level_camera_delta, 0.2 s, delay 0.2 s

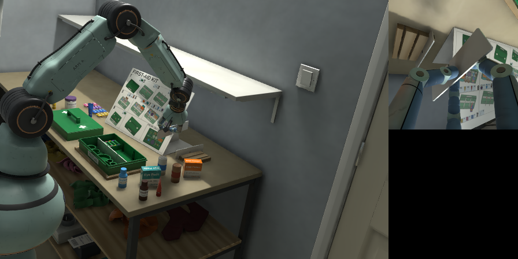R -6 627 1517, -7 84 54, -66 -45 61, 18, tips 0 0 141, 23 14 148, -20 14 148. Base. Camera 779, 5 38 93, 99 -14 0

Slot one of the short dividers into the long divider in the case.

R383471493477502500502t500506498i499499500m500498500 B500500500
